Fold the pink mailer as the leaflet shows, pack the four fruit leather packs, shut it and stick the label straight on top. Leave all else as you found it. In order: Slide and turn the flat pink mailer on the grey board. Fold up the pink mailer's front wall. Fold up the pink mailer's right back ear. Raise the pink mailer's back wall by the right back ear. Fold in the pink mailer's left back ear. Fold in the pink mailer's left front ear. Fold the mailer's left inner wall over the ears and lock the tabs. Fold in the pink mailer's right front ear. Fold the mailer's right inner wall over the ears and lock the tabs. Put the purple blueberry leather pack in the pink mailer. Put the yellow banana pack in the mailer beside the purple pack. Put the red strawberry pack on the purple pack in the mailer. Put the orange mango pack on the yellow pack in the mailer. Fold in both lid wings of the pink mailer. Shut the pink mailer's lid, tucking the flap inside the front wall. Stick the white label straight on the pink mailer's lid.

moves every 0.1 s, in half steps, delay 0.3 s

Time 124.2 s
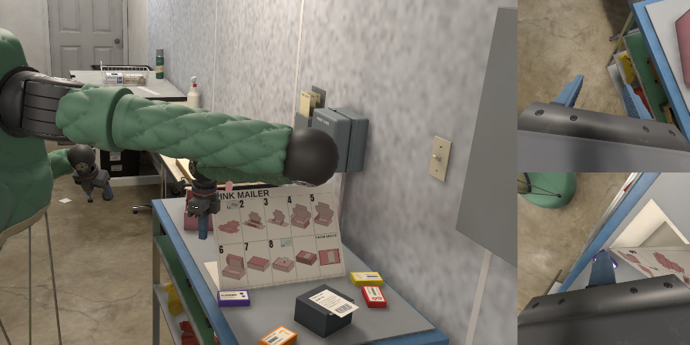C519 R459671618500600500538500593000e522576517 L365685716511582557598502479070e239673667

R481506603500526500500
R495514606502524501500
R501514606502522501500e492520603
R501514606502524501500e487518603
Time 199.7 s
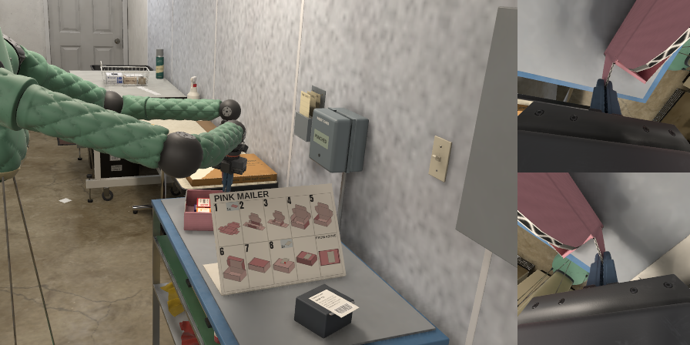C519 R476674713495600507591507460002e447601587 L471673786496600491414492450002e347625812

R472498513498552492500e495516523 L478498479503448492500
R474500514499550490500e494516527 L478498479501448491500
R474502514502550489500e494518527 L476500478499448490500
R476502515503548488500e494516527 L479502477498450489500
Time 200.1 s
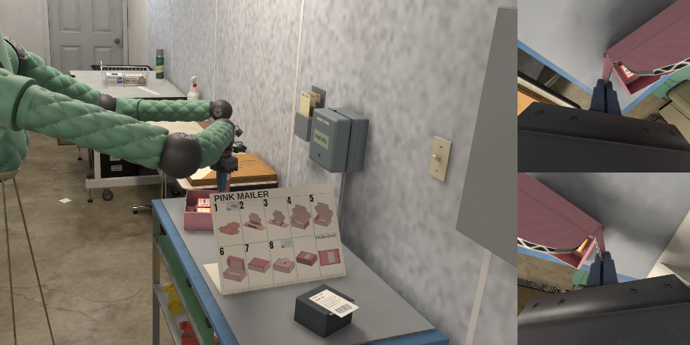C519 R471674716503600506570502428002e447603588 L466673783504600494440498420002e340628814

R476504515504550486500e495516530 L480504475497450486500
R476506515505548484500 L480504475497454486500
R476510515507546481500 L479508477496454481500
R472512513509540475500 L475510479495458475500
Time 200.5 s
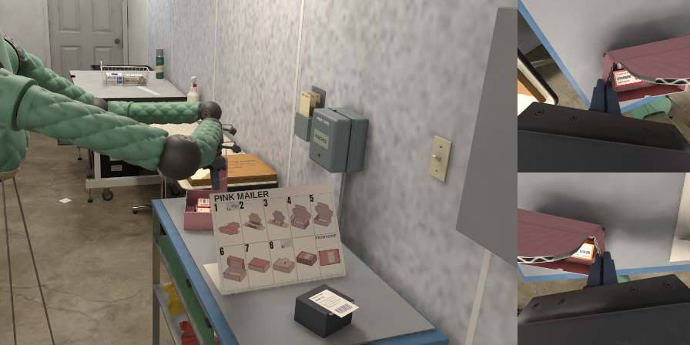C519 R467674719513599504543498410002e446604590 L462674779514599497470501405002e334632814

R467518510509532468500 L471518482494466468500
R465526506509524460500 L469524485495474459500
R466534502509512453500e490524527 L468532491500486452500
R467540500506504449500e489524531 L468538494502496449500
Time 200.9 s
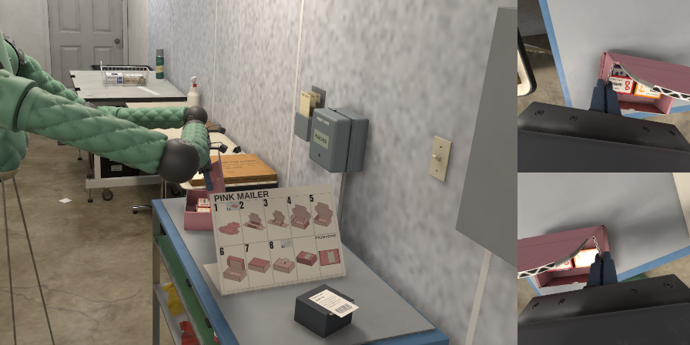C519 R461677722534594502508500400002e444609595 L457677775534594502506500400002e319640815

R471542498504502450500e486530536 L472540496505500448500
R476538497504500457500e486530534 L477534495505502456500
R488522497502498475500 L487520494503502476500
hold
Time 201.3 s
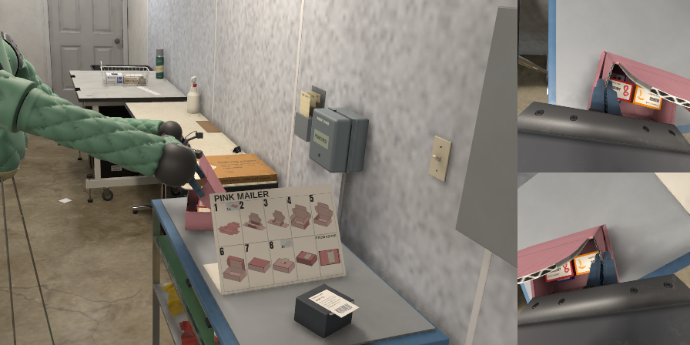C519 R454685723567575504502503400002e442614600 L451685774567574505512496401002e296646815

hold
hold
R498500499500500500514
R498500499502500501512
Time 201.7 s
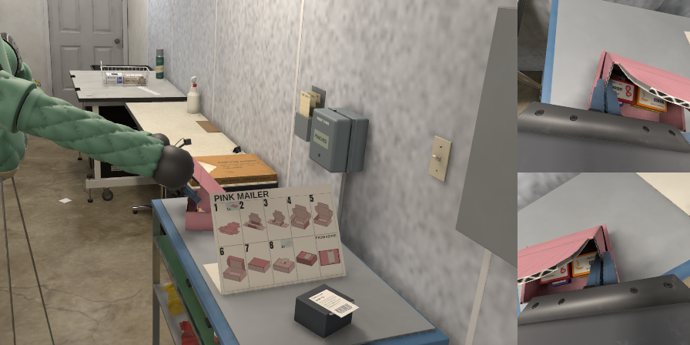C519 R453688723574567505503503400002e442616602 L449688773574567506511496401002e290649814

hold
hold
R488490497 L499498497500500500500
R461464494
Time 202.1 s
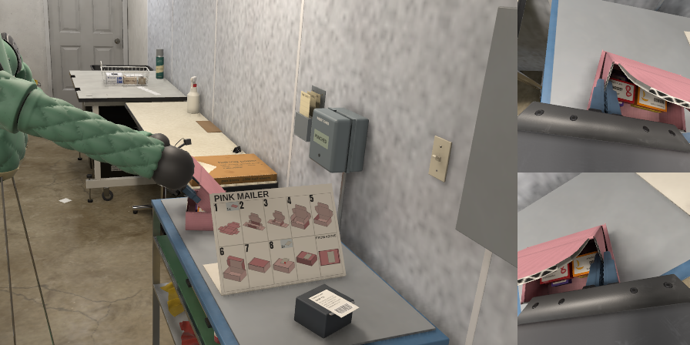C519 R453688723574567505503504400013e441616602 L449688773574567506511496401002e289649814

R435440494e504486512
R426430493e504482519 L497498498
R429430495499500502500e501488520
R438428503498500506500e502484523
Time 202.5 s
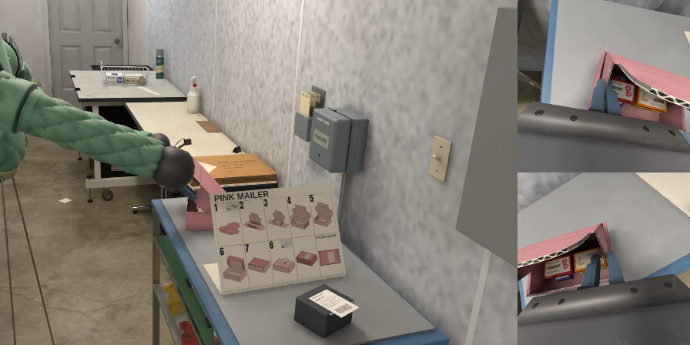C519 R445682722574567505503504400014e442615603 L449688773574567506511496401002e290649814

R463430514497500512500e504480524
R499432531497498524500e506476520
R533440545496496533500e505478518
R549442553495496537500e504476524
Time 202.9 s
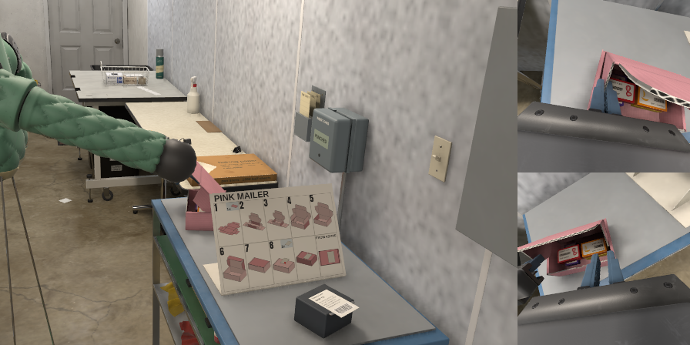C519 R433667723571571505504503400014e443610606 L449688773574567506511496401002e290648814

R541454558495496537500e500482538
R523472572497498538500e491496563
R504494586498500537500e480512580
R495508589497500534500
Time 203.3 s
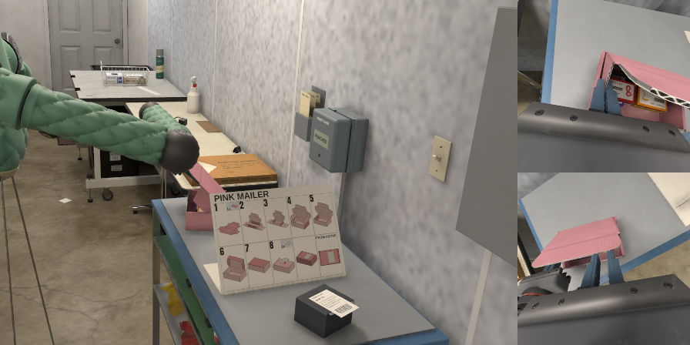C519 R442655735550587503506500400014e444605611 L449688773574567506511496401002e289648814

R490518575499498528500
R493528541500498514500
R498530511
R500516496
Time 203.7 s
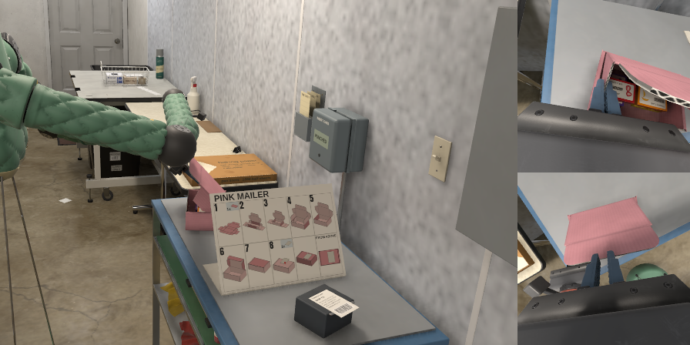C519 R442657754526597501506499400014e439608627 L449688773574567505511496401002e289648814

hold
hold
L498496499500500500528
hold
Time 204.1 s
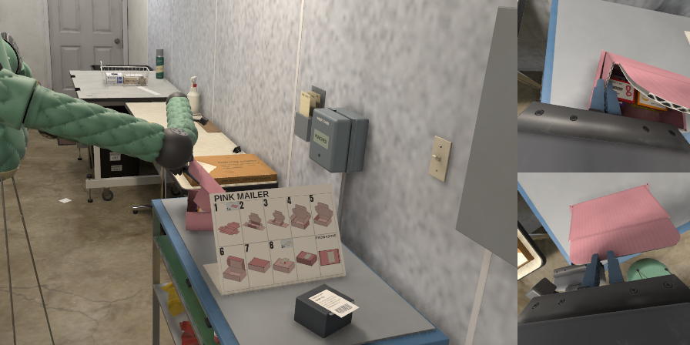C519 R441661755524597502507500400014e438611628 L449688773574567506511496401002e290649813

hold
hold
hold
L477476499499502502500
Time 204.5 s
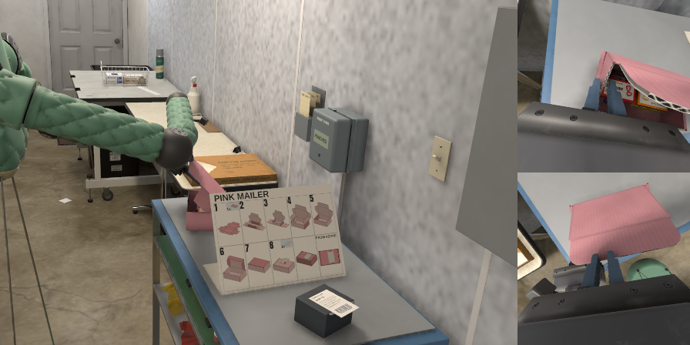C519 R441661756524597501507500400014e438611628 L449688773574567506511496401030e289649813

L448448503497502505500
L455450521489504517500
L486472543478508531500
L514486556472512539500
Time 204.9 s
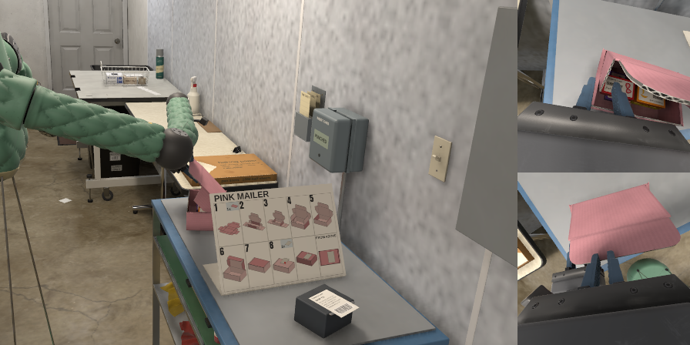C519 R441661756524597502507500400014e438611628 L444683774573568505511495401030e286644817

L526492552470514543500
L546498536470514543500
L570506517470516543500
L587512501470516543500
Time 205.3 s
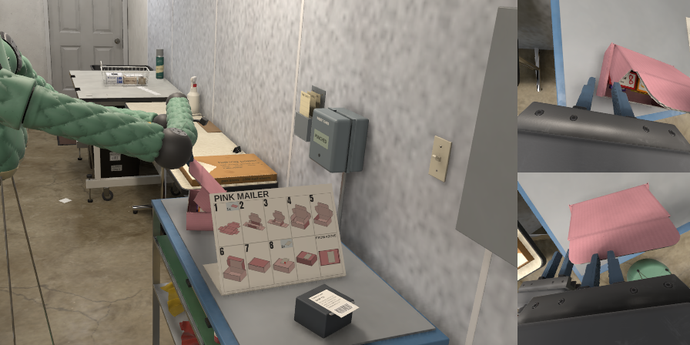C519 R441661755524597501507500400014e438611628 L444680784556582488507482402030e290632824

L593516493471516541500
L586520481477516535500
L579528463482514531500
L566538445488510526500
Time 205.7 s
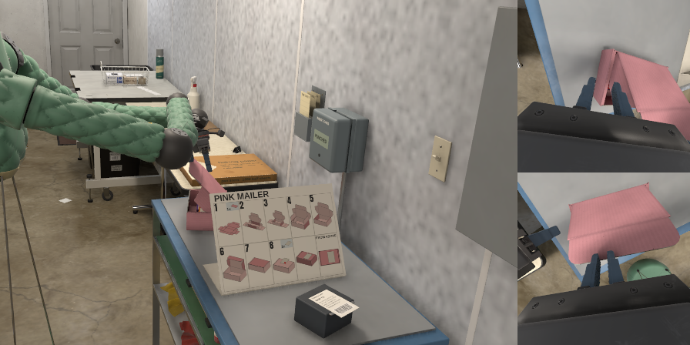C519 R442661755524597501507500400014e438611628 L462684788521590461505459409030e324635816

L559546431494510520500
L541548424499508513500
L520542420500504507500
R491508496501500491500 L499536423
